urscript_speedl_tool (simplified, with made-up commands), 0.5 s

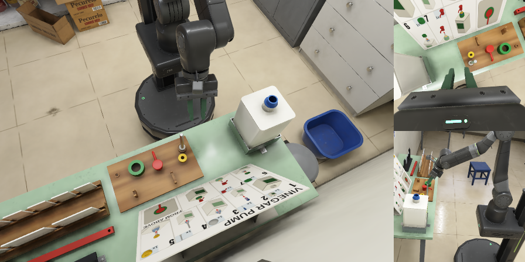R 22 587 331, 6 91 -40, -99 0 -15, 24. Camera 1546, 3 90 43, 100 -4 0

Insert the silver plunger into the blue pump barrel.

speedl(in_tool([-0.006, 0.094, 0.077, -0.03, 0.00, 0.07]), a=5)
rq_move(199)
